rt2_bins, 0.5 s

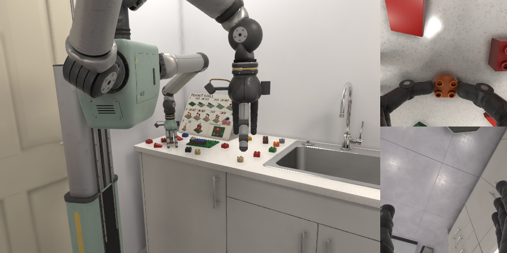R 462 -230 293, 0 0 -100, 0 100 0, 126, tips 0 -75 145, 23 74 147, 0 74 147, -23 74 147. L 13 664 9, 1 -1 -100, -33 95 -1, 25, tips 0 24 129, 23 -94 137, 0 -19 130, -23 -93 137. Base. Camera 476 -904 468, -21 95 -22, 98 21 -3

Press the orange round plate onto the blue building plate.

0 128 128 128 128 128 128 0 128 128 128 128 128 128 128 128 128 128 128 128 184 126 162 128 127 72 234 128 128 128 128 133 131 128 128 128 128 133 131 128 128 128
